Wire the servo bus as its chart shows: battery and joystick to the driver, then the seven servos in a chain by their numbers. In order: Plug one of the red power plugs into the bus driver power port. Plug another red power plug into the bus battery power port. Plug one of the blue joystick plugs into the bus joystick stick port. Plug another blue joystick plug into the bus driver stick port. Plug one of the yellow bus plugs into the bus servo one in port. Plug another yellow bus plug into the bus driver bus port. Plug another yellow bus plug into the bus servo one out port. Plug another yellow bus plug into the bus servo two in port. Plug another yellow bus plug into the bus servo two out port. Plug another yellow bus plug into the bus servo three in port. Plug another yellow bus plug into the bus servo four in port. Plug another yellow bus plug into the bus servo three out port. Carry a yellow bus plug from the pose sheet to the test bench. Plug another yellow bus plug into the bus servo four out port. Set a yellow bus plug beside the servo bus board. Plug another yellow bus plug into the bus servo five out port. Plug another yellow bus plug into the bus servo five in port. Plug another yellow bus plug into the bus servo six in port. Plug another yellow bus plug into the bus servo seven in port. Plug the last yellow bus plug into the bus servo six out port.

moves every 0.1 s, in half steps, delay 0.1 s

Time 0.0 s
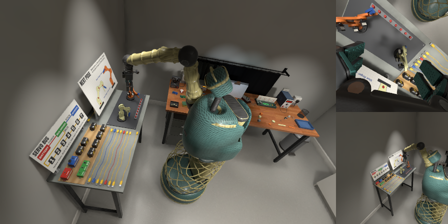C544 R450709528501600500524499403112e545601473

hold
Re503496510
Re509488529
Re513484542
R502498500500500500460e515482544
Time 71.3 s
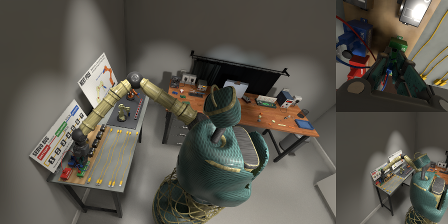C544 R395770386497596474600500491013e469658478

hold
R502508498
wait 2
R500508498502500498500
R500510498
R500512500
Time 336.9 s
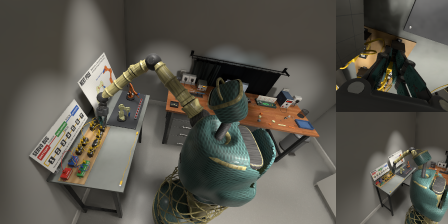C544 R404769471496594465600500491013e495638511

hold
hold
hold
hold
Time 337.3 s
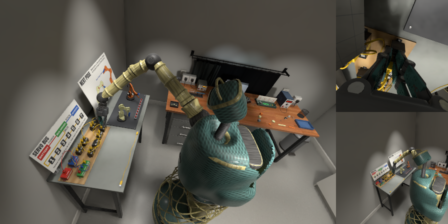C544 R404769471497594465600500491013e495638511

R502504500
hold
hold
R500500500
hold
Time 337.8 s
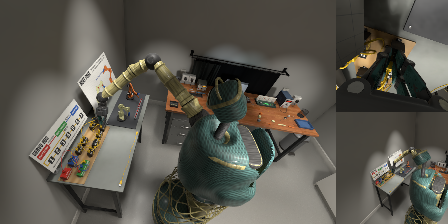C544 R404769471497594465600500491013e495638511

hold
hold
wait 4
R500500500500500500510
R500500500500500500508
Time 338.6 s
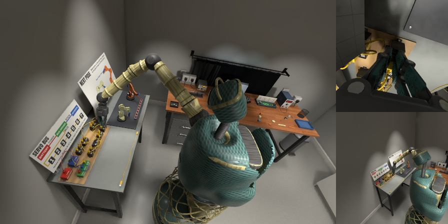C544 R404769471497594465600500491013e495638511

hold
hold
R502494498
R502476500
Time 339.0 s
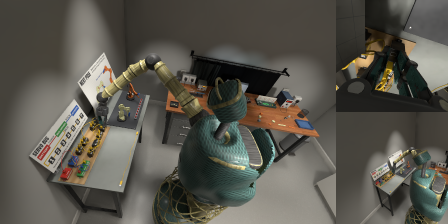C544 R404769471497594465600500491021e495638511

R502448504
R501408508504500500500
R503384510510500499500
R501402506520500498500
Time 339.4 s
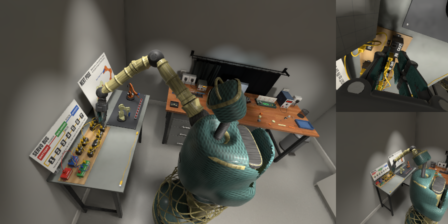C544 R404755473496594467600501491021e499631511

R502440504533500496500
R500476502543500495500
R498494502547500493500
R500498500549500493500
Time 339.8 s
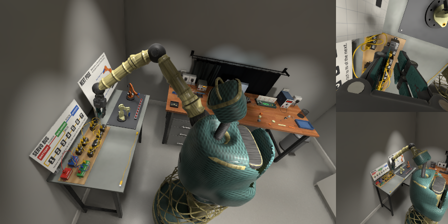C544 R404744474499600491600500491021e500614495

R504498500549502495500
R517498496549500495500
R535498490551500494506e473470332
R565498479551502494500e491472348
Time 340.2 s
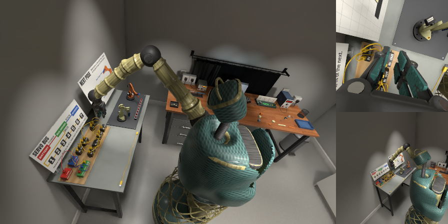C544 R407744475502597525600500490021e492605464

R592498470549502493500e504472376
R610498466549500493500e511476403
R615498465549500493500e510484425
R615500463549502493500e505496404
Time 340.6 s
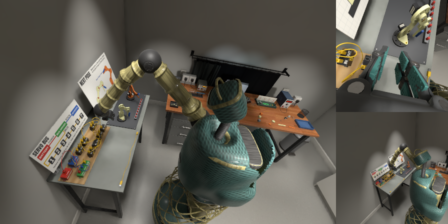C544 R426743469506582557599500490027e492599438

R613502460549502493500e499510361
R617512459549502493500e490528356
R617526459549502491500e470548412
R615550465547502491500e439576471
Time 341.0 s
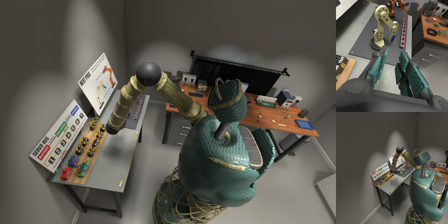C544 R451744460508557582599501489027e493600413

R608572472545502493500e416604495
R587582478537502494500e411620506
R563582481527500495500e421620503
R537580494514500498500e440602495
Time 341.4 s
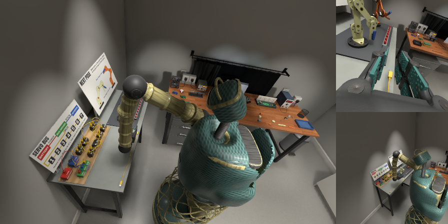C544 R471759455511530595599500489027e478619409

R515574508e456584495
R505556509
R502536504
R500516500500500500500
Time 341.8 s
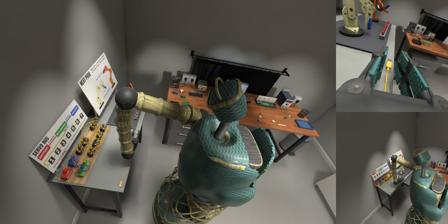C544 R474773456511526596599500489027e468637408

hold
hold
hold
hold
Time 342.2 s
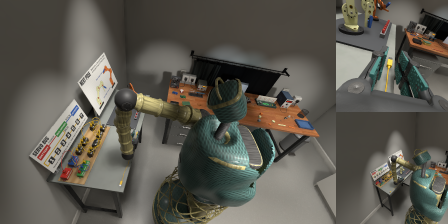C544 R474774456511526596599500489027e467639407

hold
R500500502
hold
hold
hold
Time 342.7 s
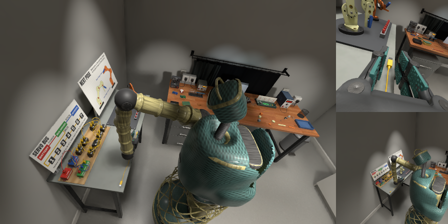C544 R474774456511526596599500489027e467639408

R504500504
R505500511
R504502521
R505504525500502500500
R506510521
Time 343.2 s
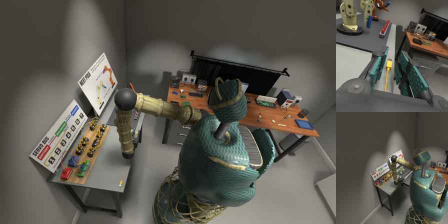C544 R474774459511526596599500489027e467640408

R503514512
R501512506
R500508502e495510508
hold
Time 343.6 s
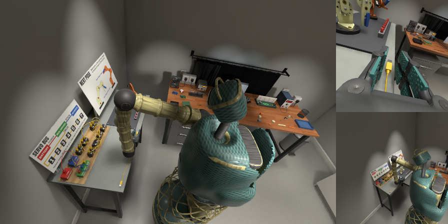C544 R475777462512526596599500488027e466642410

hold
hold
R502500500500500500473
hold
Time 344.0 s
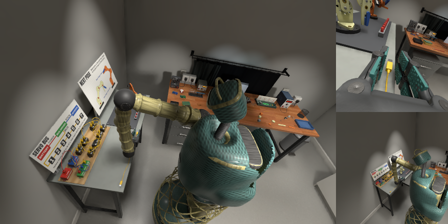C544 R475777462512526596599500488027e466643411

hold
hold
hold
hold
hold
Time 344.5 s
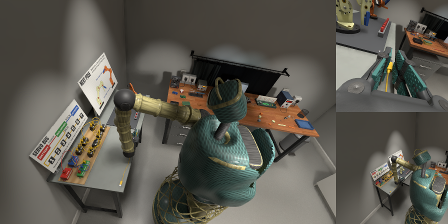C544 R475777462512526596599500488013e465643411

hold
R500484500
R498462500
R492432495496500502500e532424516
R485410488490500501500e549394534
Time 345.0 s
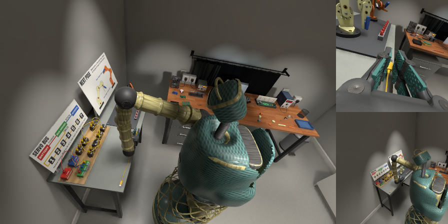C544 R475772462512527596599500488013e467639411

R466402478475500503500e568368560
R447406470463500504500e581364586
R430410460453500505500e592372617
R415414450443500508500e598388630
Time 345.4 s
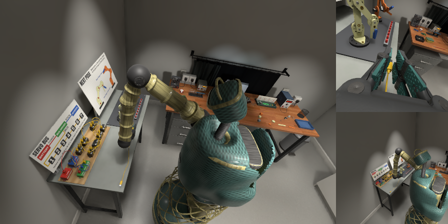C544 R466752456510546588599500489013e481612423

R394428442435500509500e589414619
R372452435429500508500e556464631
R352478435429498508500e515518653
R334498441426498510500e486562659
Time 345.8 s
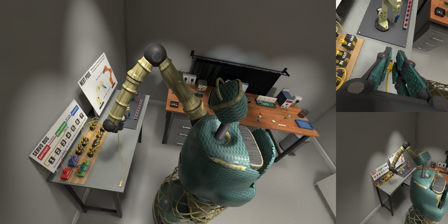C544 R443738443507582557599499489013e497595449

R336512451426498510500e470592656
R359524464426498510500e473612654
R388540477430500510500e478624644
R411562490435500509500
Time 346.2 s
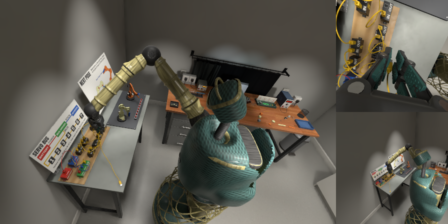C544 R411741433502600509600499491013e492613481

R434576497447500508500
R460582500467502506500
R482570498483502504500
R496550496
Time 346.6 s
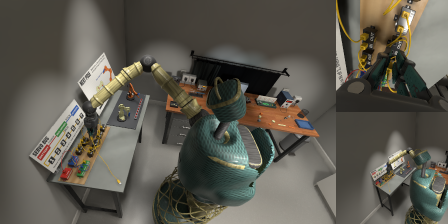C544 R399755433499597477600499491013e488637501

R502528498
R502514500
hold
R500502500
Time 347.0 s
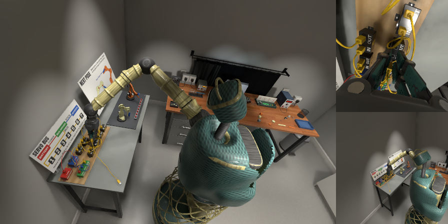C544 R399761433498597476600500491013e486642501

hold
hold
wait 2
R502502500
R502506500
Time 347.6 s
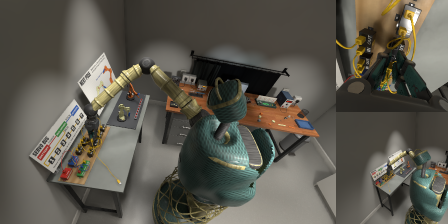C544 R399761433498597476600500491013e486642501

R504508500498498500500
R504510500
R504510500498500500500
R504510500
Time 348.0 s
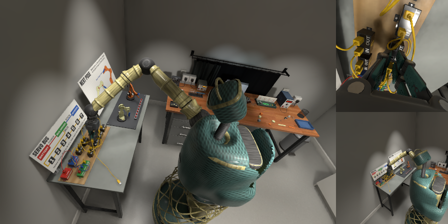C544 R399763433498597475600500491013e486643502

R502510500
R502510500
R500510498
R500510498
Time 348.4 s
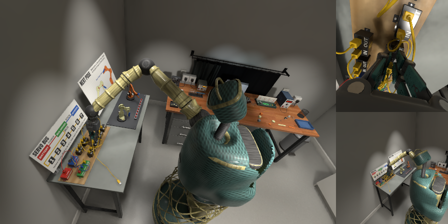C544 R400765433498597474600500491013e485644502

R500510498
R500512500
R500516500
R500516500
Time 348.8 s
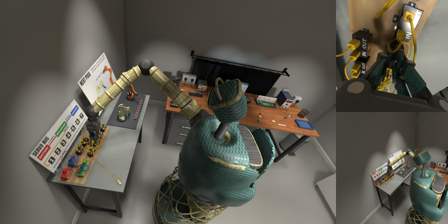C544 R400767433498597474600500491013e485645502

R500518500
R500522498
R500524498e492512497
R500522500
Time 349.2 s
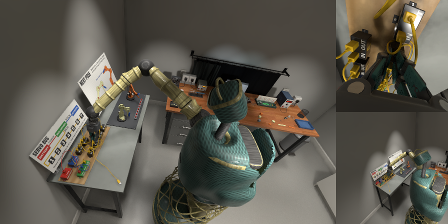C544 R400769433498596473600500491013e484647502

R502526500
R502530500
R496504500500500500500
R498502500502500498500
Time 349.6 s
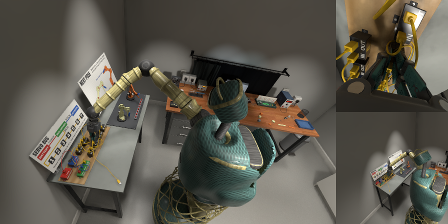C544 R400769433497596472600501491013e485648504

hold
hold
hold
hold
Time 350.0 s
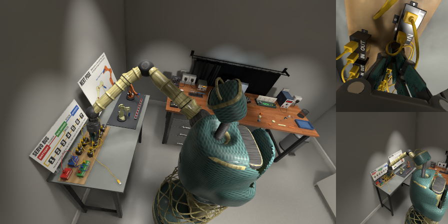C544 R400769433498596473600500492013e484648503

R500500500
hold
hold
hold
R500500500500500500510
